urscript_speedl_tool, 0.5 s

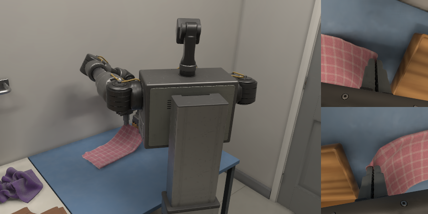R -74 856 1543, -8 98 17, -72 6 -69, 2. L -168 856 1638, 1 100 6, 72 -5 69, 2. Base. Camera 1755, 2 41 91, 100 -4 0

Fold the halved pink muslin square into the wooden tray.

speedl(in_tool([-0.002, -0.002, -0.005, 0.01, -0.01, 0.00]), a=5) # right
rq_move(250) # right
speedl(in_tool([0.002, 0.002, -0.004, 0.00, 0.00, 0.00]), a=5) # left
rq_move(250) # left
set_base([0.000, 0.000, 0.000])
